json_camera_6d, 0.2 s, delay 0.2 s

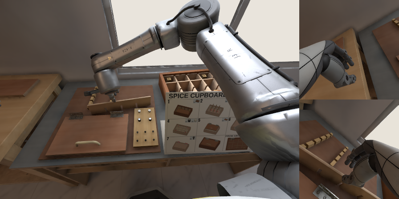R -198 -15 648, -3 62 79, -24 -77 59, 29, tips 15 28 134, 26 73 136, 7 73 136, -11 43 72. L -631 35 467, 0 69 72, 31 69 -66, 24, tips 15 -30 134, 26 -70 135, 6 -70 136, -11 -44 71. Base. Head -13 46. Camera 585, 0 -69 -72
{"right": {"position": [-0.198, -0.015, 0.648], "rotation": [-0.970, 0.172, -0.172, -0.241, -0.769, 0.592], "gripper": 0.029, "thumb": [0.015, 0.028, 0.134], "index": [0.026, 0.073, 0.136], "middle": [0.007, 0.073, 0.136], "ring": [-0.011, 0.043, 0.072]}, "left": {"position": [-0.631, 0.035, 0.467], "rotation": [0.952, -0.218, 0.217, 0.307, 0.685, -0.660], "gripper": 0.024, "thumb": [0.015, -0.030, 0.134], "index": [0.026, -0.070, 0.135], "middle": [0.006, -0.070, 0.136], "ring": [-0.011, -0.044, 0.071]}, "base": [0.000, 0.000, 0.000], "head": [-0.228, 0.802]}

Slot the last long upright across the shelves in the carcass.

{"right": {"position": [-0.198, 0.005, 0.668], "rotation": [-0.970, 0.171, -0.171, -0.240, -0.769, 0.592], "gripper": 0.029, "thumb": [0.015, 0.028, 0.134], "index": [0.026, 0.073, 0.136], "middle": [0.007, 0.072, 0.135], "ring": [-0.011, 0.043, 0.071]}, "left": {"position": [-0.631, 0.035, 0.467], "rotation": [0.952, -0.218, 0.217, 0.307, 0.685, -0.660], "gripper": 0.024, "thumb": [0.015, -0.030, 0.134], "index": [0.026, -0.070, 0.136], "middle": [0.006, -0.070, 0.136], "ring": [-0.011, -0.044, 0.071]}, "base": [0.000, 0.000, 0.000], "head": [-0.227, 0.802]}
